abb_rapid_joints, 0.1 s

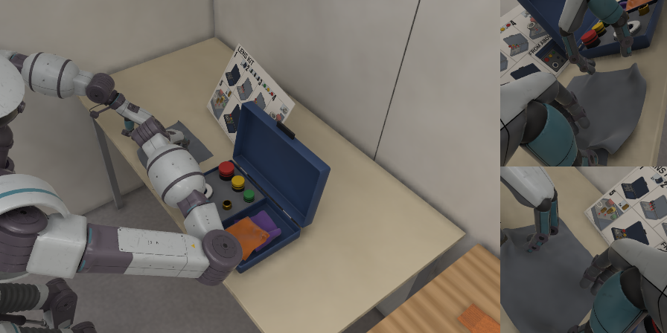R joints 87 26 -73 118 33 -85 59, 629 102 62, 0 0 -100, 92 40 0, 61, tips 21 17 153, 30 99 154, 6 99 155. L joints 92 76 -82 120 76 -34 -2, 617 270 40, 8 -8 -99, -68 72 -11, 34, tips 21 -31 153, 30 -85 154, 6 -85 155. Torso joints 419. Base. Camera 71 -986 1263, 45 53 -72, 78 -63 2
T_ROB_R: MoveAbsJ [86.8,26.0,-73.5,118.0,33.1,-84.9,58.5], vmax, fine, tool0;
T_ROB_R: g_MoveTo 61.4;
T_ROB_R: Set_thumb [21.3,17.1,153.3];
T_ROB_R: Set_index [29.9,98.9,154.4];
T_ROB_R: Set_middle [5.7,99.0,154.6];
T_ROB_L: MoveAbsJ [91.6,76.0,-82.3,120.4,75.8,-33.9,-1.9], vmax, fine, tool0;
T_ROB_L: g_MoveTo 34.2;
T_ROB_L: Set_thumb [21.5,-30.7,153.2];
T_ROB_L: Set_index [29.9,-85.4,154.4];
T_ROB_L: Set_middle [5.9,-85.2,154.6];
Set_torso [418.5];
Set_base [0.0,0.0,0.0];

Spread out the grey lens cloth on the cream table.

T_ROB_R: MoveAbsJ [86.8,24.9,-72.9,117.0,32.1,-87.0,60.9], vmax, fine, tool0;
T_ROB_R: g_MoveTo 61.7;
T_ROB_R: Set_thumb [21.3,16.8,153.3];
T_ROB_R: Set_index [29.9,99.1,154.4];
T_ROB_R: Set_middle [5.8,99.1,154.5];
T_ROB_L: MoveAbsJ [91.2,76.1,-82.3,120.8,75.1,-33.1,-1.2], vmax, fine, tool0;
T_ROB_L: Set_thumb [21.5,-30.1,152.5];
T_ROB_L: Set_index [29.9,-85.4,154.3];
T_ROB_L: Set_middle [6.0,-85.0,154.8];
Set_base [0.0,-0.2,0.0];
